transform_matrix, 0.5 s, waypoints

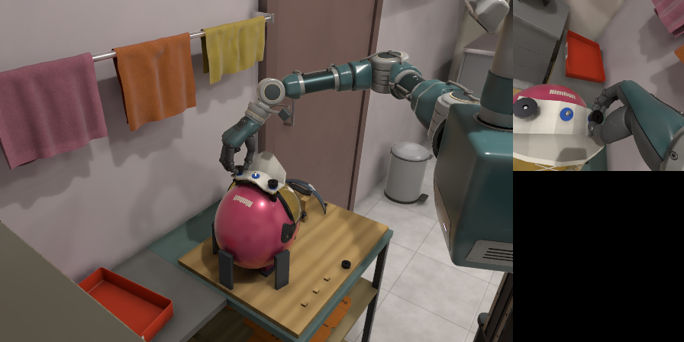R 543 -322 1083, 0 -1 -100, 75 66 0, 19, tips 16 30 124, 24 63 124, 7 65 125, -10 41 57, -22 41 51. Base. Camera 308 642 1639, 17 -85 -50, -98 -19 0
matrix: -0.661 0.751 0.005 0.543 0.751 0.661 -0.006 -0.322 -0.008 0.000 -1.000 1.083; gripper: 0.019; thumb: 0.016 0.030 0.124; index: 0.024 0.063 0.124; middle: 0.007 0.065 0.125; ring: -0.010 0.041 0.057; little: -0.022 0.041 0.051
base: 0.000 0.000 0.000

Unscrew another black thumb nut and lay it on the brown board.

matrix: -0.989 -0.150 0.011 0.546 -0.150 0.989 0.001 -0.323 -0.011 -0.001 -1.000 1.084; gripper: 0.004; thumb: 0.014 0.045 0.119; index: 0.023 0.058 0.123; middle: 0.006 0.057 0.122; ring: -0.010 0.043 0.056; little: -0.021 0.041 0.051
